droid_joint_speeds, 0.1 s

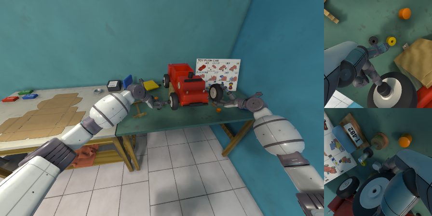R joints 37 45 7 91 78 -47 133, 824 -526 964, 85 48 22, 27 -5 -96, 119, tips 22 -15 151, 30 133 152, 6 132 154. L joints 81 23 -58 84 74 -63 131, 824 -132 924, 6 -98 -21, -24 -21 95, 0, tips 81 -107 104, 24 -71 157, 8 -54 93. Torso joints 450. Base. Head -9 41. Camera 214 -13 1414, 74 -11 -66, -15 -99 0

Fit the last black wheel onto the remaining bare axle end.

[-0.02, -0.09, -0.02, -0.02, 0.01, 0.05, 0.02, 0.06, 0.000, 0.000, 0.000, 0.000, 0.000, 0.000, 0.000, 0.000, 0.000, 0.03, 0.01, 0.01, 0.04, 0.00, -0.02, 0.02, 1.00, 0.000, 0.000, -0.010, 0.000, 0.000, 0.000, 0.000, 0.000, 0.000, -0.013, 0.000, 0.000, 0.00, 0.00, 0.00]
